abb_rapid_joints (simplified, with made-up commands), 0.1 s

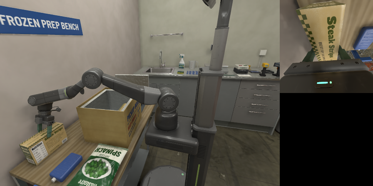R joints -22 76 24 19 74 -73, 780 297 133, 0 34 -94, -100 0 0, 73. Torso joints 539. Base. Camera -33 711 650, 32 -87 -38, -94 -33 -5
MoveAbsJ [-21.7,75.6,23.9,19.4,73.6,-72.6], v10, fine, tool0;
g_MoveTo 72.9;
Set_torso [538.9];
Set_base [0.0,0.0,0.0];

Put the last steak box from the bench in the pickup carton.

MoveAbsJ [-22.0,71.1,27.4,19.3,74.2,-72.0], v200, fine, tool0;
g_MoveTo 69.9;
Set_base [0.0,-0.1,0.0];
